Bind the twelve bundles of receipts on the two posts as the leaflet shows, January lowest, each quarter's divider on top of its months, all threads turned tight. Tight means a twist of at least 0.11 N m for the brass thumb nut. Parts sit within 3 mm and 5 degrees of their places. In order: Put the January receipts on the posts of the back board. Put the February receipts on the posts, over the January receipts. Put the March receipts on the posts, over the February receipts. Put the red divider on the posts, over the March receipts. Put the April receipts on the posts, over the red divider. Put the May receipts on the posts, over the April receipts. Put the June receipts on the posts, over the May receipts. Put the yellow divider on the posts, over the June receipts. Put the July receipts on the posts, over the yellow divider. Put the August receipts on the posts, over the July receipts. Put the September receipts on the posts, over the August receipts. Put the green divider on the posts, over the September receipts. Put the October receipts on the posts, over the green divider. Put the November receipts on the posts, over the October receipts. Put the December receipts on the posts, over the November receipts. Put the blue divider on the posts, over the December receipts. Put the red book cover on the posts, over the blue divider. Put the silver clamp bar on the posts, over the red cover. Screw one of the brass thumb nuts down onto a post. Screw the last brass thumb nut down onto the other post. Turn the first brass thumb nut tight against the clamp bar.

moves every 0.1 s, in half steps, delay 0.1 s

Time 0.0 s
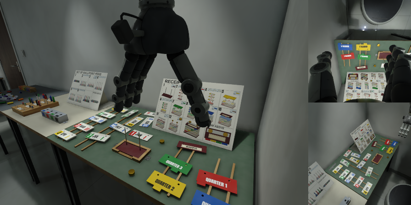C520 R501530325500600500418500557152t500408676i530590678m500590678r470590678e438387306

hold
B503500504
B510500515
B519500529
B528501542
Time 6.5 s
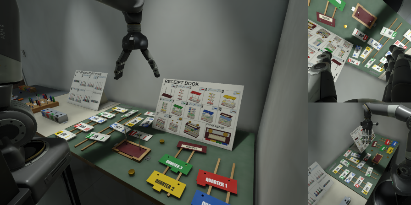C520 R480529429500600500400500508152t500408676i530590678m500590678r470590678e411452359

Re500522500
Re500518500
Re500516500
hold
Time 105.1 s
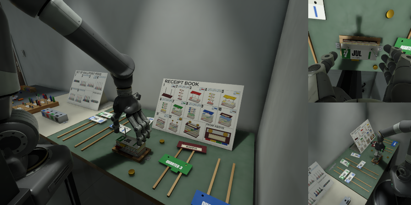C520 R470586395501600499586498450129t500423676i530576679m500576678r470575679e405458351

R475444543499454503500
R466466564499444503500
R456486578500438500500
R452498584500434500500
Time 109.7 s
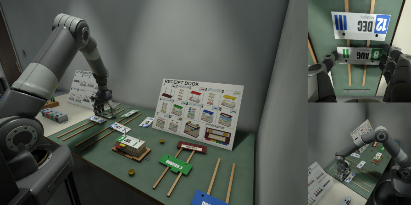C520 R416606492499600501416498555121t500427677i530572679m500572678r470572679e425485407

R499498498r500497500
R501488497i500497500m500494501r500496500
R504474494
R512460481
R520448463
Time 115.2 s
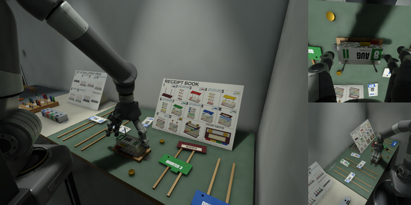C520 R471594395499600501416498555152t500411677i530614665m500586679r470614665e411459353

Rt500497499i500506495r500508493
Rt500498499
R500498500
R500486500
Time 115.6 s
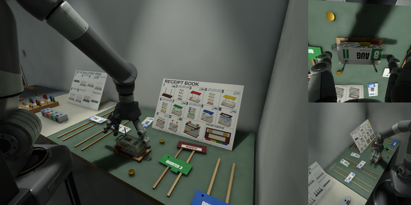C520 R471594395499600501416498555152t500408676i530624657m500591678r470624658e411459353

R500468500t500504500m500496500
R500442500t500512500m500488500
R499422503498498501500
R495414517496488501500t500510499m500490499
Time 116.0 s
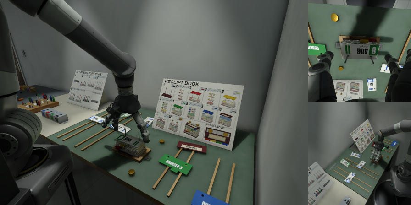C520 R471584395499600501416499554143t500415677i530624657m500582679r470624657e405458351

R494420536497476503500t500508499m500490499
R492444565495468504500t500507499m500489499
R486468590492462503500t500506500m500489500
R483492611492458503500t500507500m500495500
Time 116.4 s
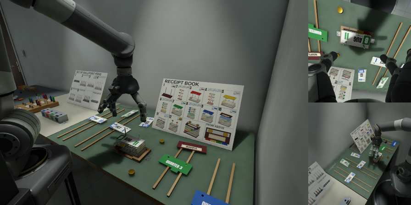C520 R469569406498600498407499537121t500425676i530624657m500569678r470624657e400458350

R480508620492456503500t500507500m500495500e573512548
R480520620494454502500t500508500e581518553
R481528616494452502500t500498500m500495500
R479538616494450500500t500501501i500496504m500490501r500496504
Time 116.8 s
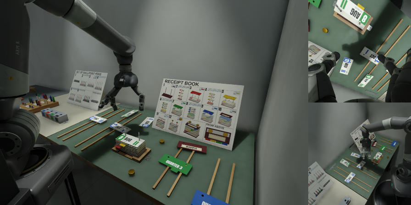C520 R465571432498600491400498502108t500432676i530624657m500563678r470624657e416461360

R481544616495450498500t500503500i500501500m500499501r500501500
R481544616495448498500m500502500
R480544614495450498500t500505499
R480546614496452495500
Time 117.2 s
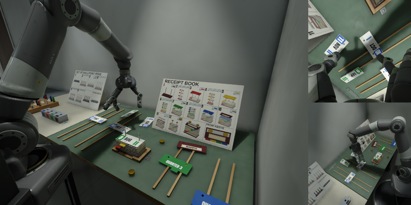C520 R461581457503599485407497464103t500434676i530623658m500561678r470624658e432470379

R480546614496452495500i500502498
R479544610498454494500
R483546604498458494500
R487544586498462494500
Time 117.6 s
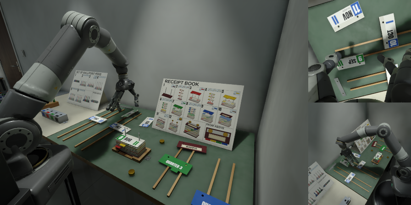C520 R456591482511598483426497433102t500436676i530623659m500562678r470624658e437485400

R490540565500466496500
R495528538500476496500
R497518516501488497500
R500510504502494499500
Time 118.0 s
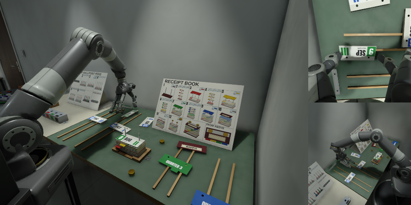C520 R454599495517597484442497419102t500436676i530623659m500562678r470624658e436496413

hold
hold
R500498500
R500500500
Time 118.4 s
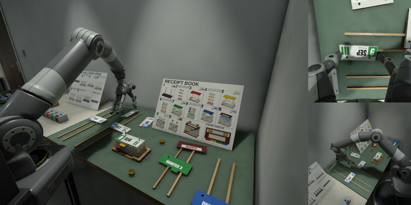C520 R454599495518597485443498418102t500436676i530623659m500562678r470624658e436496413

R500510500502500499500
R500520500504500499500
R501524502
R501522502
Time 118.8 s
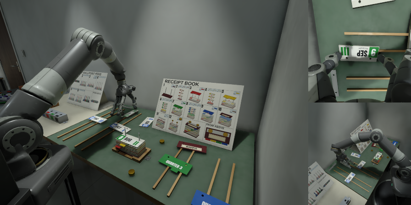C520 R454602495518597487443500418102t500436676i530623659m500562678r470624658e436497413

R500514500
hold
Rt500499500
Rt500504500i500502498m500496500
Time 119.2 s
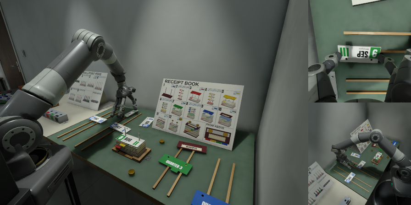C520 R454604495518597487443500418103t500436676i530623659m500562678r470624658e436498414

Rt500506500m500497500
Rt500505501i500501499m500492501r500499500
Rt500509501i500498502m500485500r500496503
Rt500512500i500494505m500479499r500492506
Ri500491507r500493506
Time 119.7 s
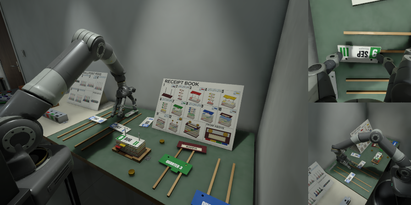C520 R454604495518597487443500418095t500440676i530621660m500558678r470620661e436498414

Rt500512500i500491507m500481499r500495504
Ri500494504m500480499r500497502
Rt500513500i500497502r500497502
R502500499m500479498
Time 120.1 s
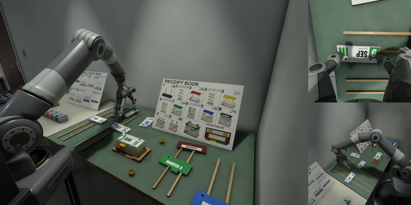C520 R454604495518597487443500418092t500441676i530610669m500557678r470611668e436498414

R502490499500502500500t500513499i500496502r500497502
R504478492503506501500
R504462475503516503500
R507452455501528504500i500495503
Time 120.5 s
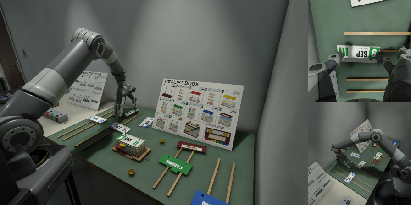C520 R455602495518598487441500419092t500441676i530606671m500557678r470607671e436496412

R512452429501536504500i500494503
R517458406503540503500e510440422
R518464393504542505500e506438412
R520468386504544505500i500497501
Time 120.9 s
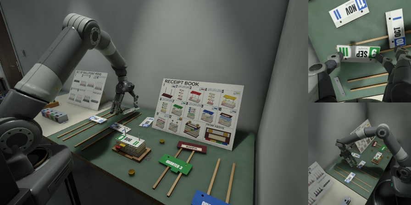C520 R457592480512598486422501437092t500441676i530600674m500557678r470607671e437484399

R519470384504546505500
R519470384504548505500i500496501
R519470384506550504500
R519472384505552502500
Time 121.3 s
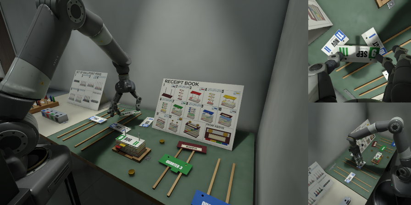C520 R461585454504599488405500468092t500441676i530596676m500557678r470607671e433471379

R519472382505550502500
R519474384505548502500
R519476384505548502500
R517480385504546500500
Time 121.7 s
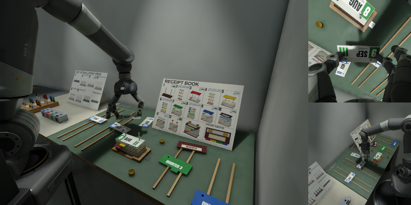C520 R465579428499600493400500507093t500440676i530594676m500557678r470607671e418461361

R516484388504544499500
R515490396504540499500
R513498419502536499500
R509504443502530499500
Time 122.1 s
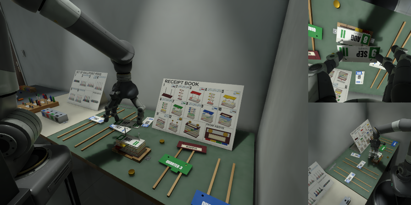C520 R468576403499600499408499540093t500440676i530594676m500557678r470607671e402458351

R504508471500520500500
R502508489
R501506497498502501500
hold
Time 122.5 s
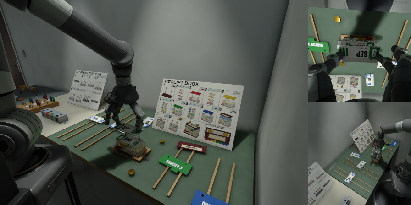C520 R470577395499600500416499554093t500440676i530594676m500557678r470606671e399458349

hold
hold
R502502499501500497500
R504506499500500496500
R502506499
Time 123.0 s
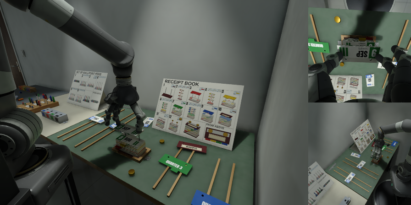C520 R470578395499600500416499555093t500440676i530594676m500557678r470606671e399458349

R501506502
R500508500
R500508500
R500508500
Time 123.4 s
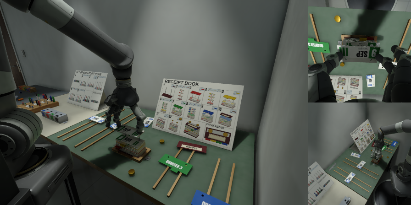C520 R470579395500600500416500554093t500440676i530594676m500557678r470606671e400458350

R500506500
R500504500
hold
hold
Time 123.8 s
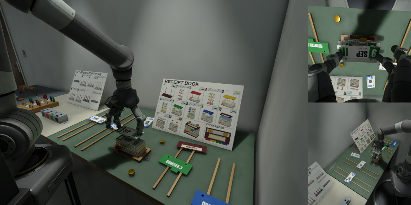C520 R470581395500600500416500555093t500440676i530594676m500557678r470607671e401458350

hold
R500512500
R500526500
R500534500
R500534500
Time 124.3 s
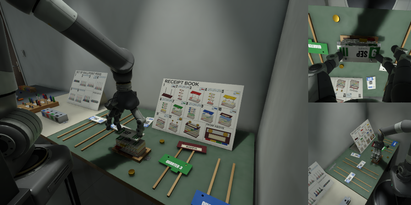C520 R470584395500600500416500555093t500440676i530594676m500557678r470606671e403458350

R500526500
R500514500
hold
hold
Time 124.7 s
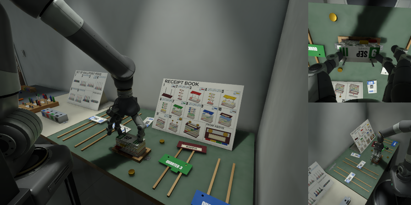C520 R470590395500600500416500555093t500440676i530594676m500557678r470606671e407458352

hold
Rt500512501m500483500r500499501
Rt500500503i500499501m500496502r500495502
Rt500483504i500498502m500514504r500490505
Rt500471500i500497502m500530500r500487505
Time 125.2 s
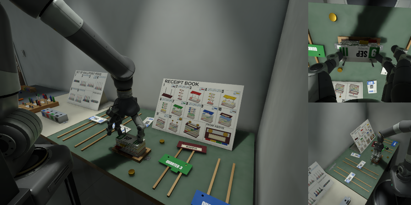C520 R470590395500600500416500555093t500440678i530594676m500556679r470602674e407458352

Ri500497502m500529499r500493502
Rt500483497r500497500
Rt500494498m500510497r500499499
Rt500496499i500499500
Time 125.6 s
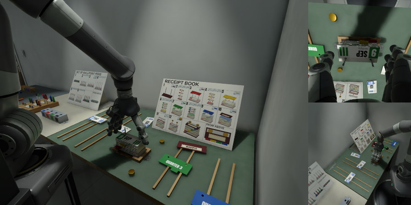C520 R470590395500600500416500555149t500412677i530591678m500585679r470591678e407458352

Rt500495499m500504499
R500492500t500503499i500491500m500492500r500492500
R500478500t500507500i500496500m500496501r500496501
R507462495t500503501i500500501m500499501r500499501
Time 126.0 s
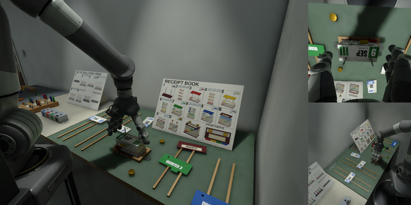C520 R470588395500600500416500555150t500412677i530585679m500585679r470586679e406458352

R519448489500502500500t500499499i500499499m500498499r500498499
R541448478t500501498
R567456467501502502500t500502499i500492499m500497499r500497499
R588474455501504502500t500503499i500497499m500496499r500496499
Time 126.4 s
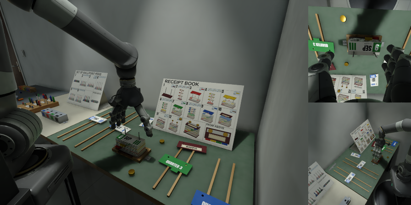C520 R477577392500600501417500555144t500415676i530583678m500582678r470582678e402458350

R606490446t500503500i500497500r500496500
R609504443498504501500t500503500m500497500
R604518447t500502501i500497501m500498501r500498501e584518497
R588538455500504500500t500506502i500495501m500496501r500496501
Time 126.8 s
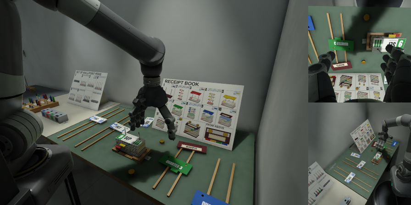C520 R500576380499600501418499558137t500418676i530580678m500579678r470579678e416460351

R571562461t500501500i500499500m500499500r500499500
R550580475499504498500t500504500i500499500m500498500r500498500
R529584487t500499498i500502499m500502499r500502499
R514568493500502496500t500499499m500502500
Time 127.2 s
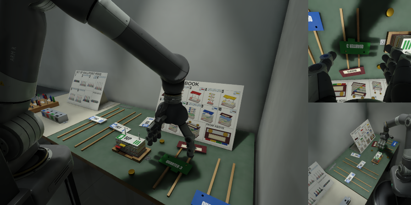C520 R514591372498600501420498560132t500421677i530577679m500576678r470576678e435466350

R506544498t500498499r500502500
R500524500
hold
R501500502500500500500
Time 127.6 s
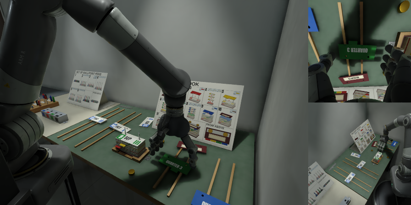C520 R516600372499600501420499560135t500420676i530578678m500578678r470579678e442469350

hold
hold
R502504499
R506510498
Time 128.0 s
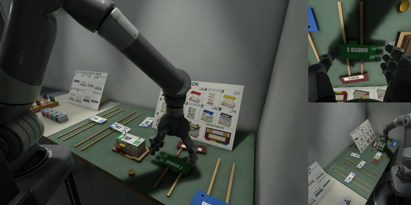C520 R516599372499600501420499560136t500420676i530578678m500578678r470578678e442469351

R508520497
R507528495
R503528497
R502522499
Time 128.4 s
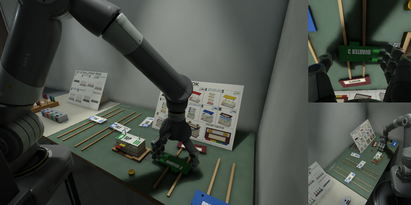C520 R517604371499600501420499560136t500420676i530578678m500578678r470578678e445471351

R500512500
hold
R498500501
Rt500505500i500495500m500496500r500496500
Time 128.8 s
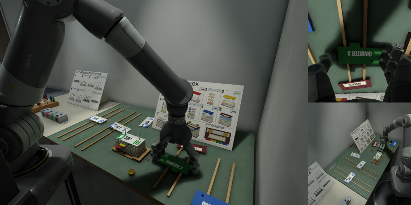C520 R517607371499600501420499560136t500420676i530578678m500578678r470578678e447472351

Rt500513500i500488500m500488500r500488500
Ri500488500
Rt500502500i500500501m500501500r500501500
Rt500501501i500501500m500502500r500503500
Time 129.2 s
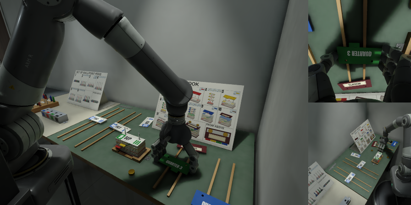C520 R517607371499600501420499560121t500426675i530570678m500571678r470571678e447472351

Rt500503502i500500501m500501501r500501501
hold
Rt500505500i500496500m500496500r500496500
Rt500504500
R500500500t500504500
Rt500505500i500496500
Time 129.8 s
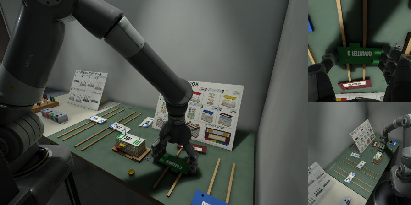C520 R517607371499600501420499560121t500426676i530570678m500571678r470571678e447472351

R500498500t500506501
R500486500
R498468501
R491442503500498500500
R482422509
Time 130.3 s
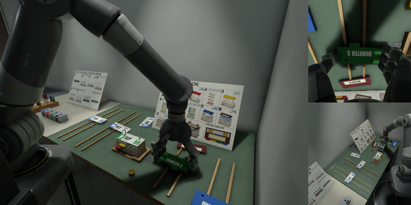C520 R517603371499600501420499560121t500427676i530570678m500571678r470571678e445470351

R469410515500498500500
R453412524
R433430533500498500500
R418454543500496500500
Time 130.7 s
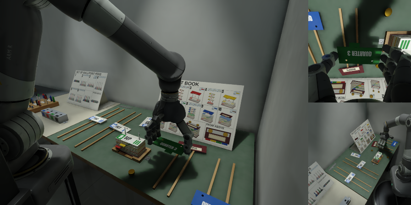C520 R510584375500600501419499559121t500427676i530570678m500571678r470571678e429464350

R403476550
R394492554501498502500
R393500552501498502500
R403504549500496500500
